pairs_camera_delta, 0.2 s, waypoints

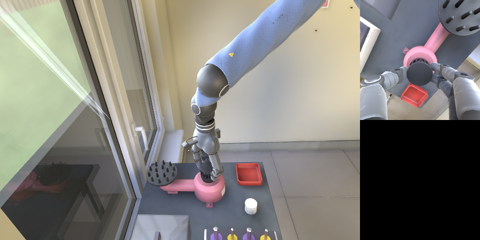R 100 172 854, 12 84 54, -41 -45 79, 48, tips 0 -38 176, 15 33 178, -15 32 178. Base. Camera 1510, -11 -84 -54

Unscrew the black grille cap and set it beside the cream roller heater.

position x=-1 y=-7 z=-4 rotation rx=+0.2 ry=+1.7 rz=+1.0 grip=-15 thumb thumb_x=+0 thumb_y=+31 thumb_z=-10 index index_x=+0 index_y=-26 index_z=-8 middle middle_x=+0 middle_y=-26 middle_z=-8
